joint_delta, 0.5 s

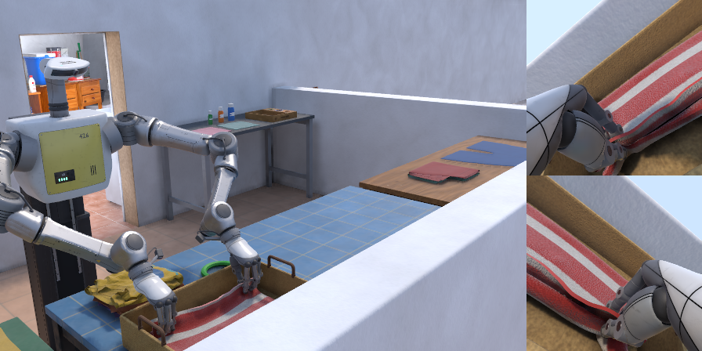R joints 75 37 -100 84 30 -50 98, 779 -101 53, 11 0 -99, 99 0 11, 2, tips 16 37 136, 25 55 136, 2 55 136, -12 51 131. L joints 71 46 -98 87 28 -46 94, 778 184 53, 11 0 -99, -99 0 -11, 0, tips 17 -40 135, 26 -55 136, 4 -54 136, -11 -52 131. Torso joints 748. Base. Camera 1817 -759 810, -68 68 -28, 71 70 -3

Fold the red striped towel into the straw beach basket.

R504501490503500503508509t499493498i500516500m504517499r500520501 L500500499501507501497510t498509499i500483500m503482499r500478501 B500500500
